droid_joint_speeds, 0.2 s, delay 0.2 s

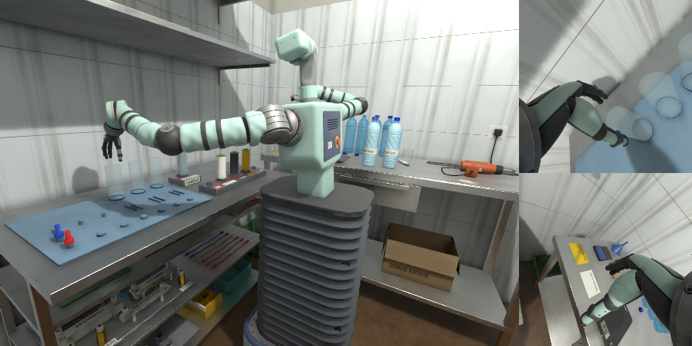R joints 110 139 -80 135 -140 118 -145, 270 -505 314, 0 0 -100, 50 -87 1, 81, tips 13 -10 103, 18 89 104, 3 90 105. L joints 66 54 -28 59 84 -83 31, 672 395 179, -1 -1 -100, -100 2 1, 72, tips 13 3 104, 20 -81 105, 5 -82 105. Torso joints 253. Base. Camera -303 924 393, 49 -83 -26, -86 -52 3

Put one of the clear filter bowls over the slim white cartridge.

[0.00, 0.00, 0.00, 0.00, 0.00, 0.00, 0.00, 0.00, 0.000, 0.000, 0.000, 0.000, 0.000, 0.000, 0.000, 0.000, 0.000, 0.00, 0.00, 0.00, 0.00, 0.00, 0.00, 0.00, 0.11, 0.000, 0.000, 0.000, 0.000, 0.000, 0.000, 0.000, 0.000, 0.000, 0.000, 0.000, 0.000, 0.00]
